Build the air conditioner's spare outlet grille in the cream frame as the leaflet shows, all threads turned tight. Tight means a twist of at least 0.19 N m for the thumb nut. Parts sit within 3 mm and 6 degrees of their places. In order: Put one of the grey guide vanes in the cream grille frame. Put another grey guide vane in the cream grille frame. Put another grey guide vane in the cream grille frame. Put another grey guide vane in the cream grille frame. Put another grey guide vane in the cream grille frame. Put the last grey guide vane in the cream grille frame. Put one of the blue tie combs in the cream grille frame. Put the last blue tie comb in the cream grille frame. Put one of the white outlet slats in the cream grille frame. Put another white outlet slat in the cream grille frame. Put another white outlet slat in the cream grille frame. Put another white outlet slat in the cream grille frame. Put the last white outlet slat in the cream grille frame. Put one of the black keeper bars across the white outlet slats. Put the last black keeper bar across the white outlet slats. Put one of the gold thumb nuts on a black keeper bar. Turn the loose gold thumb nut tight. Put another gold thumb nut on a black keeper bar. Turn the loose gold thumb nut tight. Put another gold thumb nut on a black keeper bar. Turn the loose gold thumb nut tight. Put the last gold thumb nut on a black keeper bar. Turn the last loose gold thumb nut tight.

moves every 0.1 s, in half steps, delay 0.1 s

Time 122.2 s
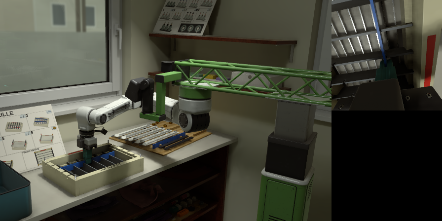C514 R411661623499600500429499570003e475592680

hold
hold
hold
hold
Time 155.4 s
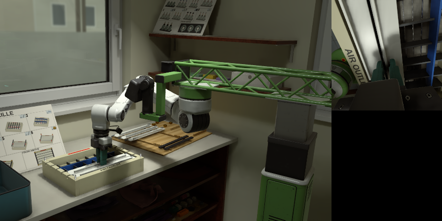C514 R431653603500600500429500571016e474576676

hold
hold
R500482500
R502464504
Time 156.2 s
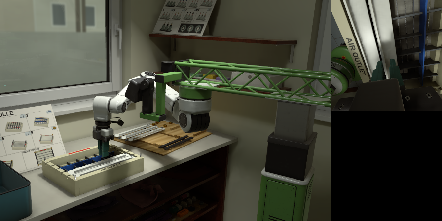C514 R433644609500600500428500570016e479571678

R534498606500492500500
R534502606
R535506607500496500500
R535508607e596510533
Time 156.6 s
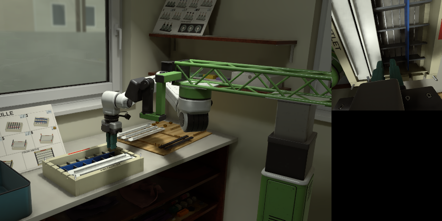C514 R440643632499600500425500566016e499572689

R536508605e595506525
R538506607e590510518
R538508607e588514514
R539508605e582514509
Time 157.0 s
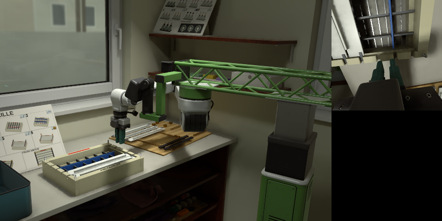C514 R447645654500600499425500566016e520575696

R539510605501502498500e577512505
R539510605e574512503
R539508605e567514499
R539508605502502501500e561514497
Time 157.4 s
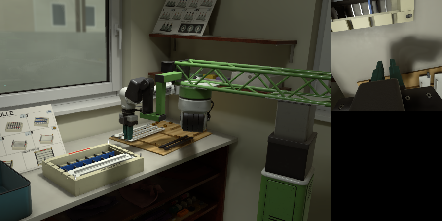C514 R456647677500600499425500566016e537578697

R539510605e552514495
R539510605e542512495
R539508605
R539508605501500498500
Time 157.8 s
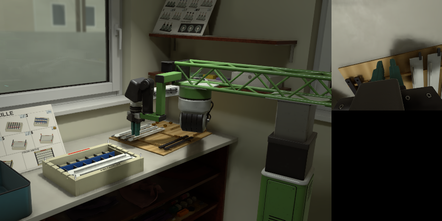C514 R464649699500600500426500567016e548581696

R539512605e518518499
R536512605500498500500e514510498
R536510605502496501500
R535510604503494500500
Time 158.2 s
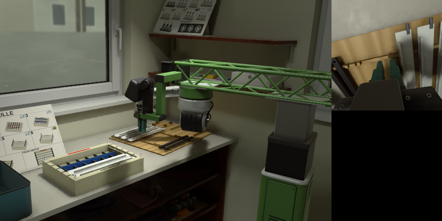C514 R472652722500600499425501566016e553584696

R533512600501494498500
R529514592500494500500e486516504
R522514569
R514510544503498500500
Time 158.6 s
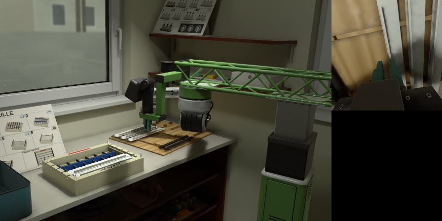C514 R479655742500600499422501563016e552588697

R504506521
hold
hold
hold
